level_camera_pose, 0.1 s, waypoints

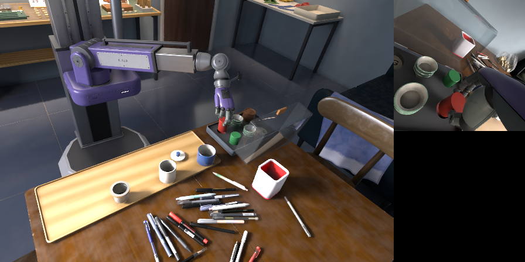R 178 600 800, 0 100 -1, 23 -1 -97, 34, tips 15 23 122, 25 70 123, 6 73 123, -8 29 63, -17 31 56. Base. Camera 682, 7 64 76, 99 -10 0
R545650450500600499523499403034t500500500i500500500m500500500r500500500l500500500 B500500500

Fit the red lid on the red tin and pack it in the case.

R545651450500600501523501403018t502511497i499494499m499493498l500500502 B499500499
